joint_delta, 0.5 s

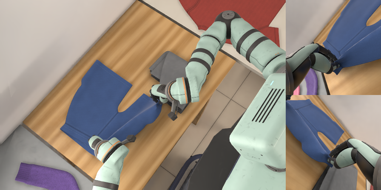R joints 70 46 -65 132 89 -128 141, 411 -83 94, -10 1 -99, 99 -7 -10, 0, tips 14 36 102, 18 48 105, 4 47 104. L joints 55 54 -52 118 70 -98 96, 491 156 48, -11 0 -99, -99 6 11, 1, tips 15 -35 103, 18 -48 104, 5 -48 104. Torso joints 200. Base. Camera 237 309 1177, 20 -32 -92, -84 -54 1

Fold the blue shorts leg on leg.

R539514561416573545393500t505534477i498474485m500488494 L546488506442579483470499t504465477i498525486m499512495
